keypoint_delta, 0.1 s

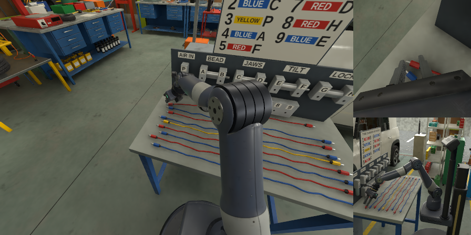R -38 488 606, -34 82 46, 79 -1 61, 32. Base. Camera 531, 0 73 69, 100 0 0

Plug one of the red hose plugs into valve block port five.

R509500505490500479478500492 B500500500
